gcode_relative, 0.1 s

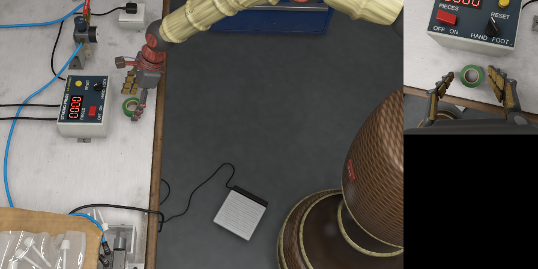R 817 -227 782, 36 9 -93, 24 -97 0, 90. Camera 638 561 1849, -2 -54 -84, -100 0 3

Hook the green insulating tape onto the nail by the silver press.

G91 G1 X0.3 Y-0.1 Z-0.3 A0.0 B0.0 C0.0 S55.1
